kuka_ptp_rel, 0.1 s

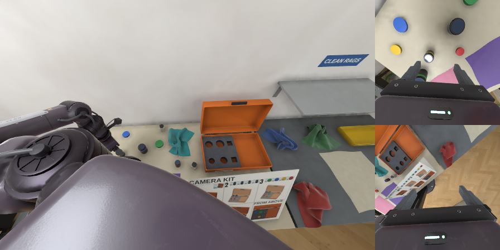R joints 2 145 17 107 -84 58 118, 379 -342 537, 0 0 -100, 0 -100 0, 110. L joints 87 127 -115 119 -65 -12 69, 162 506 128, 0 0 -100, -17 -99 0, 85. Torso joints 834. Base. Head 32 54. Camera 114 39 735, 50 30 -81, 52 -85 0

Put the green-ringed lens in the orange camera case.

R: PTP_REL {A1 -0.02, A2 -0.05, A3 0.01, A4 0.03, A5 0.04, A6 -0.05, A7 0.06}
L: PTP_REL {A1 -0.59, A2 1.93, A3 -0.08, A4 -1.84, A5 0.91, A6 1.07, A7 -3.70}
